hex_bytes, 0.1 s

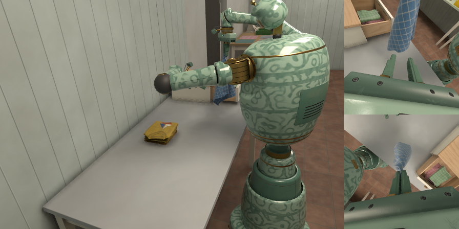R 287 370 1544, -8 100 -5, -49 1 87, 2. L 128 530 1455, 72 57 38, 46 1 -89, 29. Base. Camera 1558, -4 43 90, 100 9 0

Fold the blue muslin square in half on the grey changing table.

800800800800800800F3C800800800800800800BCD800800800
